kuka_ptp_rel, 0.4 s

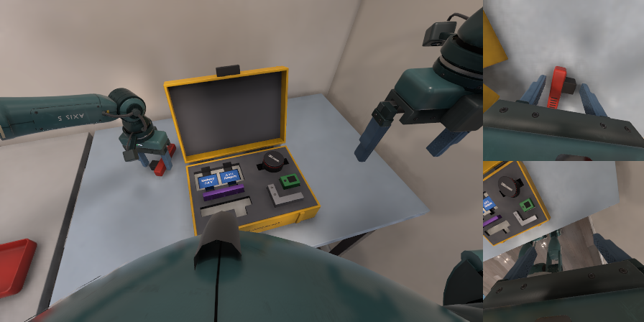R joints 114 72 -88 133 -68 103 -117, 301 -269 273, 0 -1 -100, 0 -100 1, 110. L joints 88 38 -110 84 -89 68 -148, 512 217 24, 0 0 -100, 24 97 0, 66. Torso joints 435. Base. Head -5 50. Camera 106 -6 507, 63 -5 -77, -8 -100 0

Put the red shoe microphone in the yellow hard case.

L: PTP_REL {A1 -0.06, A2 -0.03, A3 0.00, A4 -0.08, A5 0.01, A6 -0.01, A7 -0.05}
L: GRIP(33.6)
